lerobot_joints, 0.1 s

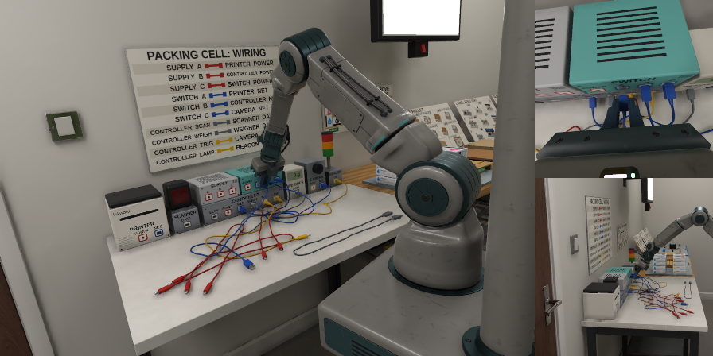R joints -4 41 -25 93 50 21 -42, 714 -157 107, 53 -11 -84, -21 -98 -1, 15. Torso joints 480. Base. Camera -139 569 415, 73 -64 -25, -68 -73 -10
{"j1.pos": -3.6, "j2.pos": 41.4, "j3.pos": -25.4, "j4.pos": 93.2, "j5.pos": 49.6, "j6.pos": 21.5, "j7.pos": -41.6, "grip.pos": 13, "t1.pos": 479.8, "forward.pos": 0.0, "left.pos": 0.0, "turn_left.pos": 0.0}

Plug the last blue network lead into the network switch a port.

{"j1.pos": -3.7, "j2.pos": 42.7, "j3.pos": -25.9, "j4.pos": 91.1, "j5.pos": 49.2, "j6.pos": 22.5, "j7.pos": -40.6, "grip.pos": 0, "t1.pos": 479.8, "forward.pos": 0.0, "left.pos": 0.0, "turn_left.pos": 0.0}
